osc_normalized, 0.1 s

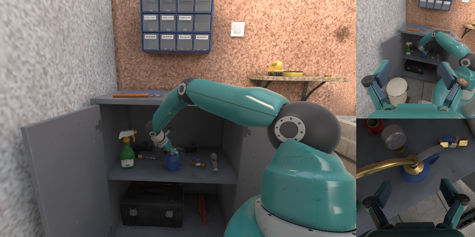R 350 -740 584, -26 -51 -82, -89 46 0, 96. L 344 73 1055, 19 -98 -11, -98 -20 6, 96. Camera 278 112 1018, 3 -97 -26, -100 -4 2

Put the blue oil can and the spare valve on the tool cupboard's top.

[-0.024, -0.041, -0.065, 0.000, 0.000, 0.000, -1.00, 0.000, 0.000, 0.000, 0.000, 0.000, 0.000, -1.00]
